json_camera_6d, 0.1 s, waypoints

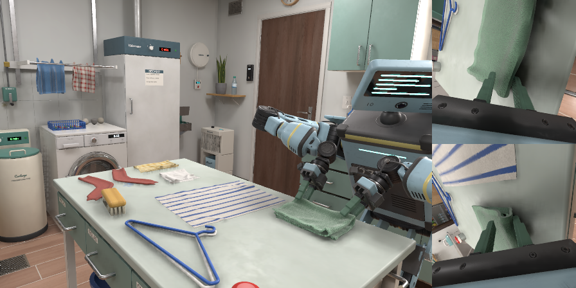R 307 198 1115, -54 79 -29, 54 59 61, 34. L 415 227 986, -72 70 -6, 53 60 60, 32. Base. Camera 1300, 3 -98 -20
{"right": {"position": [0.307, 0.198, 1.115], "rotation": [-0.648, -0.177, 0.741, 0.536, 0.587, 0.608], "gripper": 0.034}, "left": {"position": [0.415, 0.227, 0.986], "rotation": [-0.449, -0.397, 0.800, 0.534, 0.598, 0.597], "gripper": 0.032}, "base": [0.000, 0.000, 0.000]}

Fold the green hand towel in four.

{"right": {"position": [0.305, 0.195, 1.112], "rotation": [-0.647, -0.170, 0.744, 0.535, 0.594, 0.601], "gripper": 0.034}, "left": {"position": [0.413, 0.223, 0.984], "rotation": [-0.450, -0.394, 0.802, 0.532, 0.602, 0.595], "gripper": 0.034}, "base": [0.000, 0.000, 0.000]}
